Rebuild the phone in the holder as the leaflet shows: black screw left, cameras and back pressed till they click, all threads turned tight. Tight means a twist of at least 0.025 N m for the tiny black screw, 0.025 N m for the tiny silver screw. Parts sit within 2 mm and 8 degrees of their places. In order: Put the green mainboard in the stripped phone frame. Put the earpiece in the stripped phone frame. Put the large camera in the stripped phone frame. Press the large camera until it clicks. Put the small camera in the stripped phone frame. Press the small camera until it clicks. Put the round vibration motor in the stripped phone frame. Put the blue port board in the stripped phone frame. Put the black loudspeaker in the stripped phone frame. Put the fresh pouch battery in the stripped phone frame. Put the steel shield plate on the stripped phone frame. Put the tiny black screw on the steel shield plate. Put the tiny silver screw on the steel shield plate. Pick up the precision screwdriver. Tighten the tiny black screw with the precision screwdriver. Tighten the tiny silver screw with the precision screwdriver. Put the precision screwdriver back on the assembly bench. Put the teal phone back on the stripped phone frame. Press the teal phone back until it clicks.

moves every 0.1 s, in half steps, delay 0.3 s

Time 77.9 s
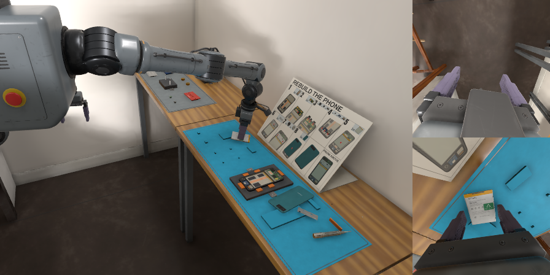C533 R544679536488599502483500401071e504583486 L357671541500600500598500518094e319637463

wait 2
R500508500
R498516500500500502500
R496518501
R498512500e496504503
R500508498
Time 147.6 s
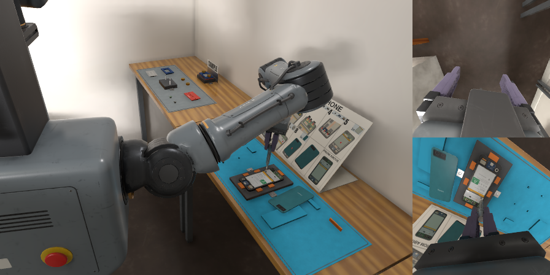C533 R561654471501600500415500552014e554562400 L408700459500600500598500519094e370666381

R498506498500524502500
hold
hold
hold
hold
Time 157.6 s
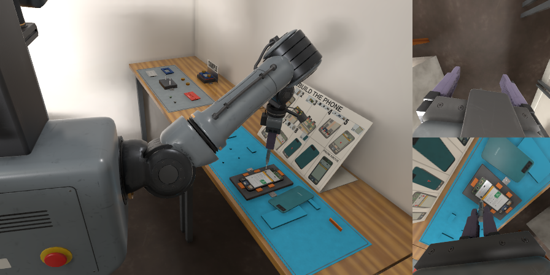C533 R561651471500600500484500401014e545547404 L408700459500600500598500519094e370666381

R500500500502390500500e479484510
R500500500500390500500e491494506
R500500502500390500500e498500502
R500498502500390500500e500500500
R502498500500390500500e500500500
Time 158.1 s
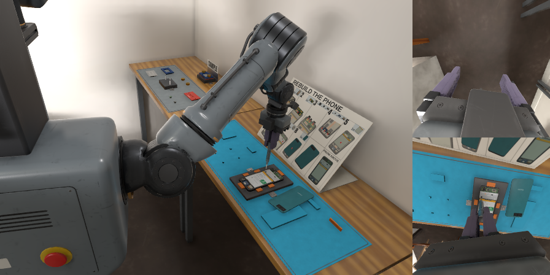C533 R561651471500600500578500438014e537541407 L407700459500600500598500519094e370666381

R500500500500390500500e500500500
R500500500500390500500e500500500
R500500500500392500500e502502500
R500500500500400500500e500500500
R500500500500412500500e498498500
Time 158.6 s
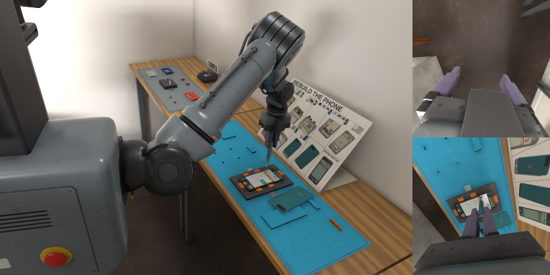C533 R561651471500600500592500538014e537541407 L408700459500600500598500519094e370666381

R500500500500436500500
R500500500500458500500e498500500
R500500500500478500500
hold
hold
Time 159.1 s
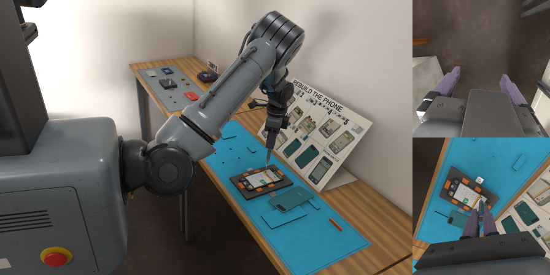C533 R561651471500600500531500595014e536540408 L408700459500600500598500519094e370666381

hold
hold
R502508500
R502514500
R500514500
R500508500
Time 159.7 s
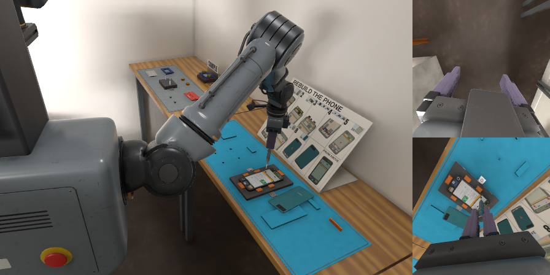C533 R561651471500600500522500598014e536540408 L408700459500600500598500519094e370666381

R500506498
R498506498500508500500
R498506498500548500500
R498506498500590500500
R500506498500610502500
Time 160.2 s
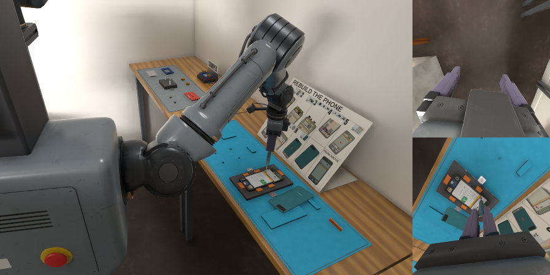C533 R561654471500600500523500597014e537542408 L408700459500600500598500519094e370666381

R500506498500614502500
R500506498500614502500
R500506498500616500500
R500506498500616500500
R500506498500614500500
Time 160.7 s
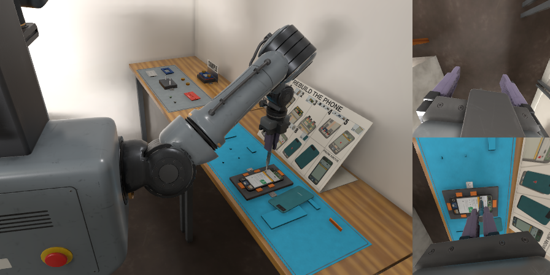C533 R561654471500600500590500544014e543547405 L408700459500600500598500519094e370666381

R500506498500614500500
R500506498502616500500
R502506498502614500500
R502506500500614500500
R502506500500616500500
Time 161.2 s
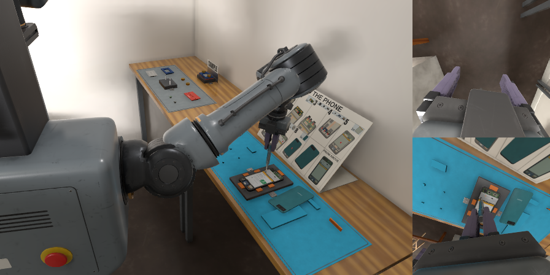C533 R561654471500600500580500440014e549554403 L408700459500600500598500519094e370666381

R500506498500614500500
R500506498502614500500e509516496
R500506498500614500500e503502495
R500506498500616500500e502504500
R500506498500616500500e500502502
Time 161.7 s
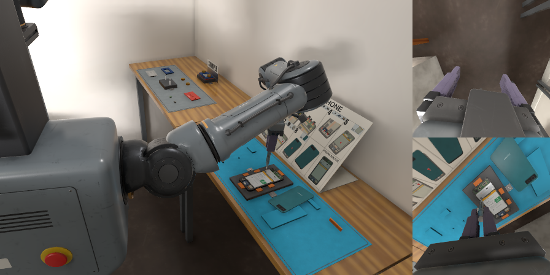C533 R561654471500600500484500401014e554562401 L408700459500600500598500519094e370666381

R500506498500614500500
R500506498500614500500e502504500
R500506498500616500500e500500500
R500506498500616500500e500500500
R500506498500614500500
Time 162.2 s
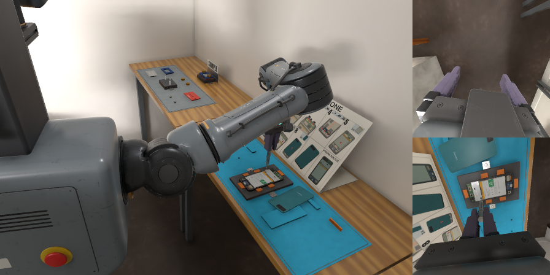C533 R561654471500600500405500468014e555563400 L408700459500600500598500519094e370666381

R500506498498614500500
R500506498498614500500
R500508498500606500500
R499506496500566500500
R499506496500524500500
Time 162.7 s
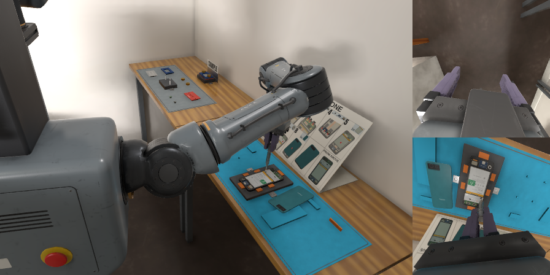C533 R561654471500600500428500570014e555565400 L408700459500600500598500519094e370666381

hold
hold
R500498498498486500500e493482503
R500490498498466500500e488468502
R500488500500436500500e488468502
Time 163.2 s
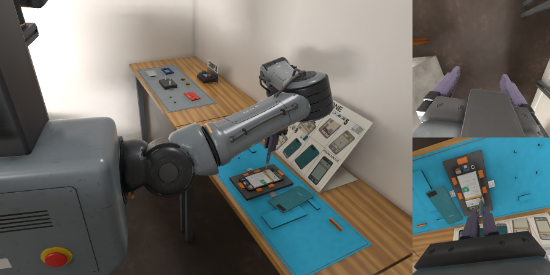C533 R561654471500600501462500592014e557567399 L408700459500600500598500519094e370666381

R500492500500408500500
R500494500500396500500
R500496500500392500500
R500498500500390500500
R500498502500390500500
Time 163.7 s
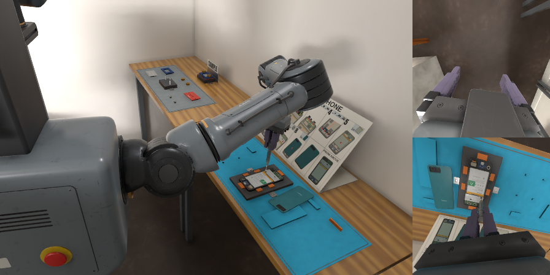C533 R561652471500600500417500556014e554561400 L408700459500600500598500519094e370666380

R500498502500392500500
R500500500500390500500
R500500500500390500500
R500498500500390500500
R500498500500390500500
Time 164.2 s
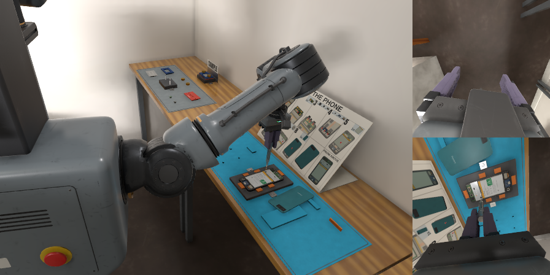C533 R561651471500600500410500456014e550554402 L408700459500600500598500519094e370666380

R500500500502390500500
R500500500502392500500
R500498500500390500500
R500498502500390500500
R500500502500390500500e466476516
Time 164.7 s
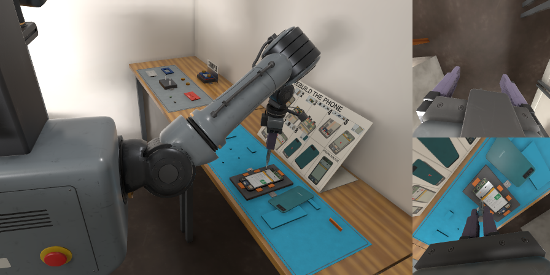C533 R561651471500600500495500400014e544547404 L408700459500600500598500519094e370666380

R500500500500390500500e472482513
R500500500500390500500e489492504
R500500500500390500500e500500500
R500500500500390500500e504502499
R500498500500390500500e502500498
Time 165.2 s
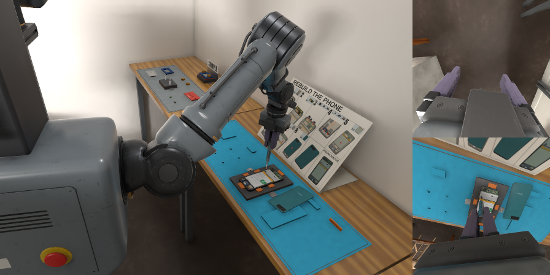C533 R561651471500600500584500446014e537541407 L407700459500600500598500519094e370666381

R502498500500390500500e502500500
R502500500500390500500e502502500
R500500502500392500500e498500502
R500500500500400500500e498500502
R500500500500412500500e498500500
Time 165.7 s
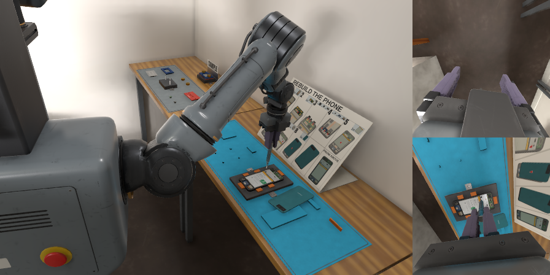C533 R561651471500600500588500548014e537541407 L407700459500600500598500519094e370666381

R500500500500434500500e502502500
R500500500500458500500
R500500500500480500500
hold
hold
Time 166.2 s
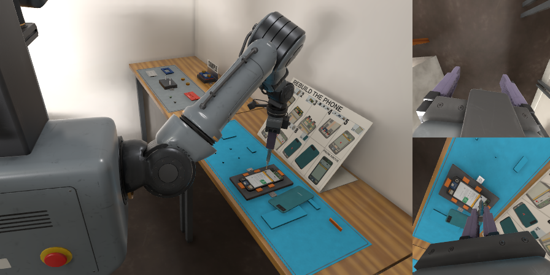C533 R561651471500600500527500596014e537541407 L408700459500600500598500519094e370666381

R500500500500500500500
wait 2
R500508500
R500514500
R500514500
R500508500
R498506500
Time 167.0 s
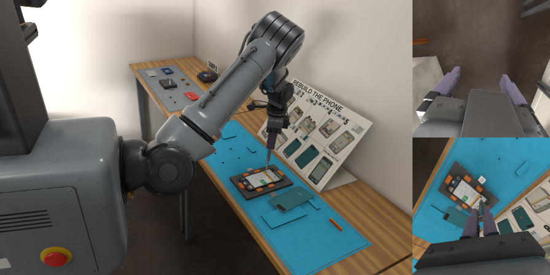C533 R561652471500600500522500598014e536541408 L408700459500600500598500519094e370666381

R498506498500508500500
R500506498500550500500
R500506498500594502500
R500506498500612502500
R500506500500616500500
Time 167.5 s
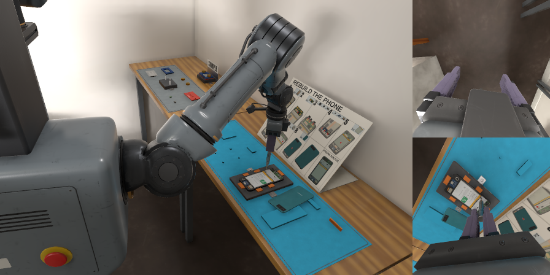C533 R561654471500600500524500597014e537542408 L408700459500600500598500519094e370666381

R500506500500616500500
R500506498500618500500
R500506498502618500500
R500506498502616500500
R500510498500616502500
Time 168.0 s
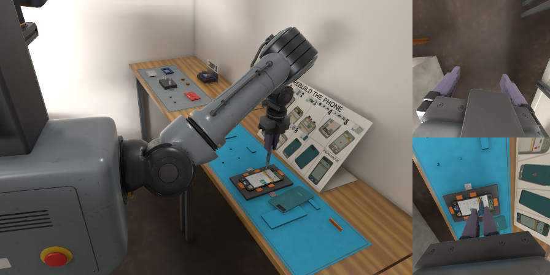C533 R561654471500600499595500531014e544548405 L408700459500600500598500519094e370666381

R499512496500618502500
R497516494500618500500
R497520494500618500500
R497520493500618502500
R497520493500618502500
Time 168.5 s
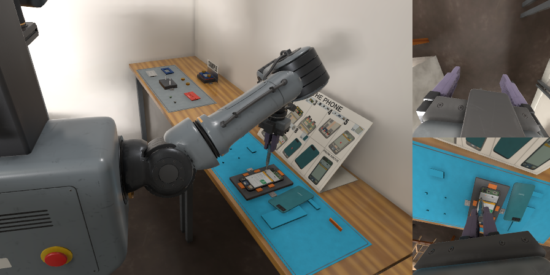C533 R561654471500600500570500429014e551557401 L408700459500600500598500519094e370666381

R497520493498618502500e508520499
R497520493498618502500e500506502
R497520493498618502500e502508502
R497520493498618500500e504510499
R497520493498618500500e504510499
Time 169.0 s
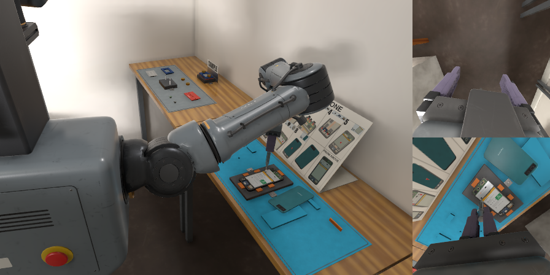C533 R561654471500600501467501406014e555563400 L408700459500600500598500519094e370666380

R497520493498618502500e502506500
R497520493500618502500e504510499
R497520493498610502500e502506500
R497520493498568502500e500504502
R497518493498524500500
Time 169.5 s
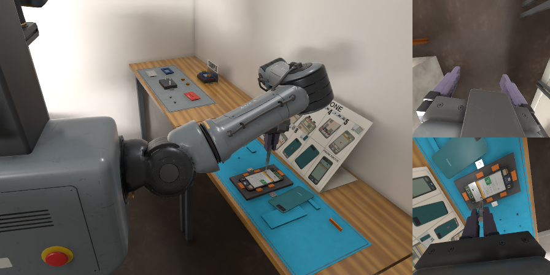C533 R561654471500600500401500488014e555563400 L408700459500600500598500519094e370666381

R497510494498506500500
R500502498
R502494498
R502486500
R500484500
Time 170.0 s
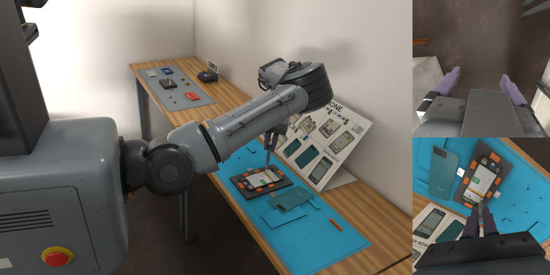C533 R561654471501600501408500540014e555563400 L408700459500600500598500519094e370666381

R500488500e496486499
R500494500e496490501
Re498496500
R500500500
hold
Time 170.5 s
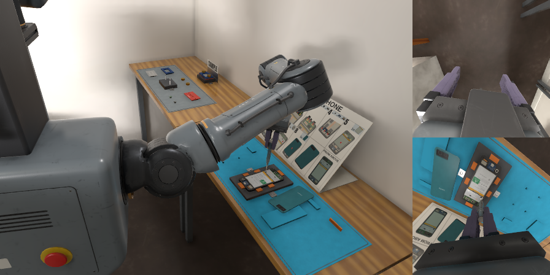C533 R561651471500600500408500540014e554561400 L408700459500600500598500519094e370666381

hold
R500498500500482500500
R502498498500460500500
R503498495500434500500
R504498491500412500500
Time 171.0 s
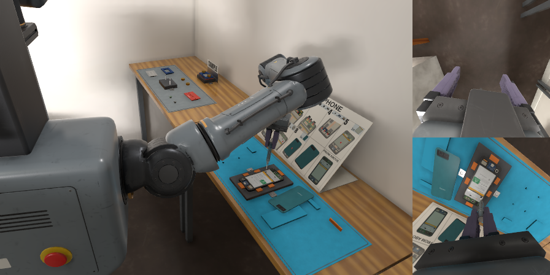C533 R561651471500600500408500538014e553560400 L408700459500600500598500519094e370666381

R504498491500400500500
R504500491500396500500
R504500491500394500500e484468499
R504500491500394500500e482466499
R503500493500394500500e482470499
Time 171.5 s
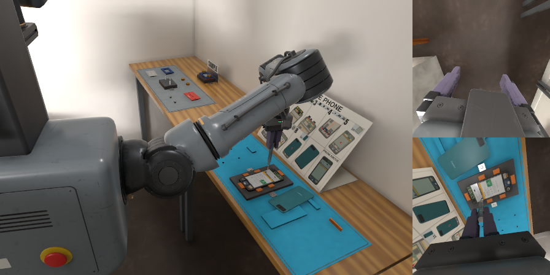C533 R562650469500600500407500463014e552556399 L408700459500600500598500519094e370666381

R502500491500394500500
R504500491500394500500
R504500491500394500500
R504500491502394500500
R504500491500394500500e473470507
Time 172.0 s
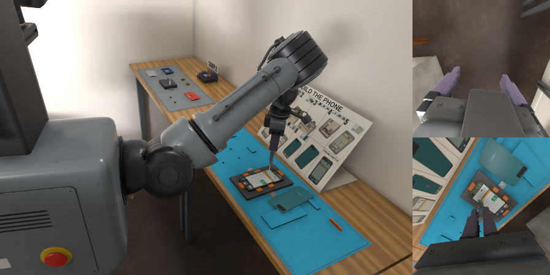C533 R563650467500600500483500401014e547548400 L408700459500600500598500519094e370666381

R504500491500394500500e468470512
R505500493500394500500e475478509
R503498493500394500500e488488502
R504500491500394500500e499496496
R504500491500394500500e503498493
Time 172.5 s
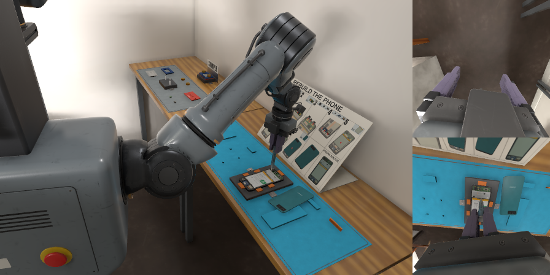C533 R565650465500600500575500434014e540540402 L407700459500600500598500519094e370666381

R504500491500394500500e501498496
R505500493500394500500e499496496
R505500493500394500500e501498496
R504500491500394500500e504500491
R504500491500396500500e504502491
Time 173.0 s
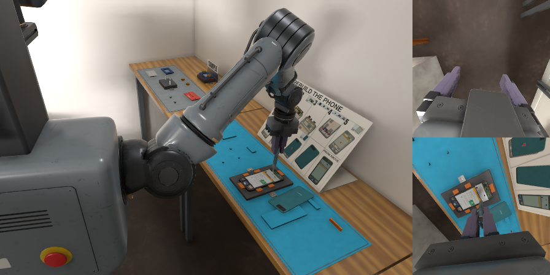C533 R566650462500600500595500530014e539538401 L408700459500600500598500519094e370666381

R502500491500404500500e500498498
R503500493498416500500e491492506
R503502495498440500500
R502502498500462500500
R500502498500480500500
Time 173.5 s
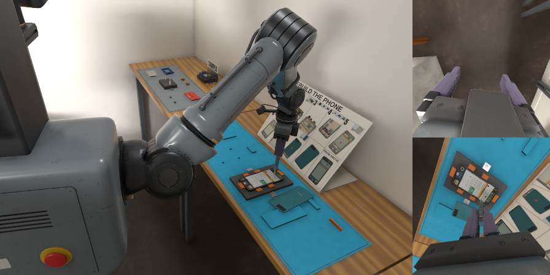C533 R567650460500600500530500596014e539537399 L408700459500600500598500519094e370666381

hold
hold
hold
hold
R502506500
R502514500
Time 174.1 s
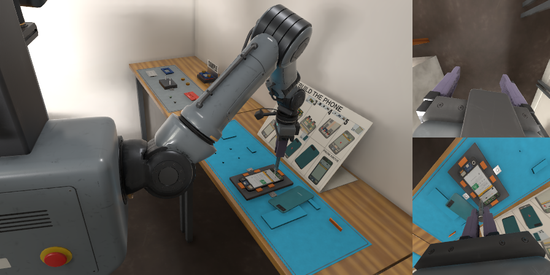C533 R567651459500600500504500600014e537536401 L408700459500600500598500519094e370666381

R502514500
R500508500
R498506500
R498506498500508500500
R500504498500548500500
R500504498500592500500
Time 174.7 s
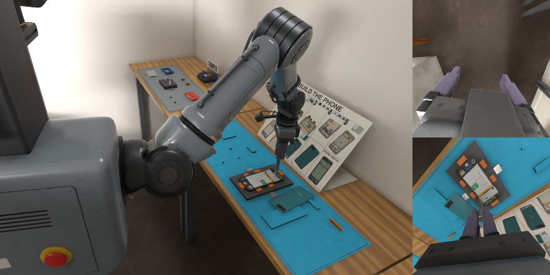C533 R567653459500600500505500600014e538538402 L408700459500600500598500519094e370666381

R500504498500610500500
R500504498502614500500
R500504498502616500500
R500504500500614500500
R500504500500614500500
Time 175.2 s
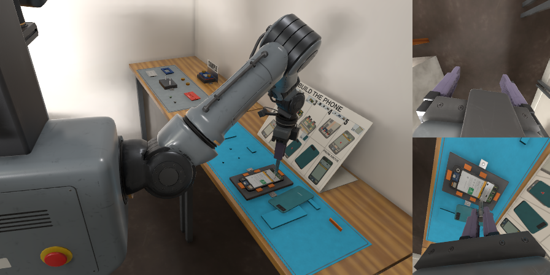C533 R567654459500600499558500581014e543541399 L408700459500600500598500519094e370666381

R500504500502616500500
R500504498502614500500
R500504498502614500500
R500504500500616500500
R500504500500616500500
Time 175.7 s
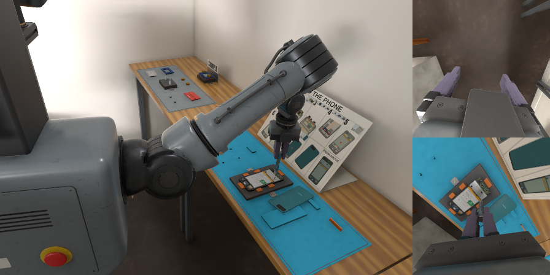C533 R567654459500600500599500486014e551549393 L408700459500600500598500519094e370666381

R500504500500614500500
R500504500500614500500
R500504498500616500500e509518494
R500504498500616500500e505508493
R500504498500614500500e500502500
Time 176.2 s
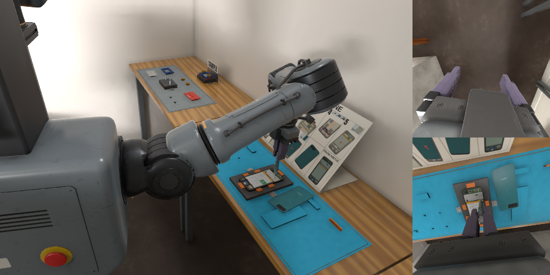C533 R567654459500600500533500406014e557558390 L408700459500600500598500519094e370666381

R500504500500614500500e500502500
R500504500500614500500e502504502
R500504498500614500500e501502504
R500504498500614500500e500500500
R500504498500614500500e498500502
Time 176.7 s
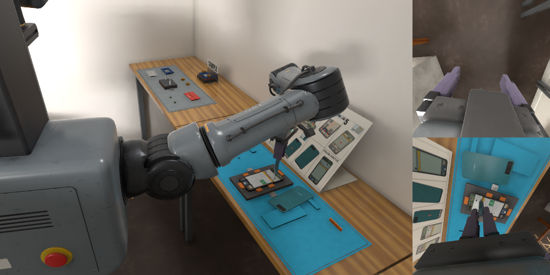C533 R567654459500600500431500427014e558561389 L408700459500600500598500519094e370666381

R500504500500614500500e500500500
R500504500500614500500e502506502
R500504498500616500500
R500504498500608500500e504508499
R500504498500566502500
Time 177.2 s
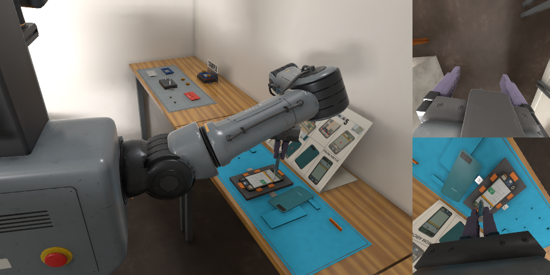C533 R567654459500600500404500527014e558561389 L408700459500600500598500519094e370666381

Re496496503
hold
hold
hold
R498504498500500500500
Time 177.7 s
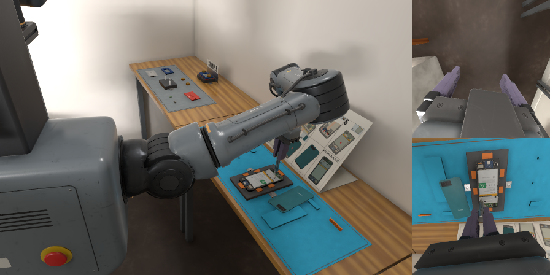C533 R567654459500600500446500584014e559562389 L408700459500600500598500519094e370666380

hold
hold
hold
R498496500498486500500
R498488500498466500500
R500486500500436500500e486470503
